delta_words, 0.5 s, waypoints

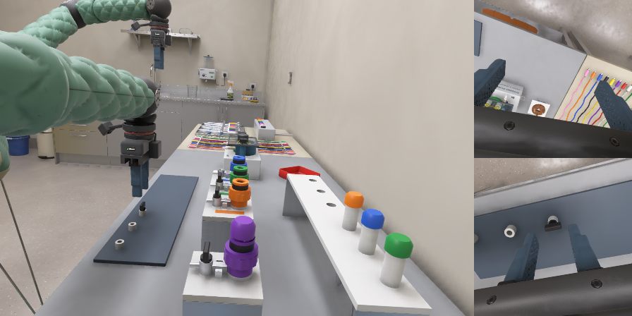R -207 259 632, 0 100 0, -1 0 100, 38. L -303 -30 1170, 0 100 0, -13 0 99, 110. Base. Camera 335, 2 26 96, 100 -7 0

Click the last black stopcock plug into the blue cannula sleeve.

R right 4 down 36 cw 1 L right 0
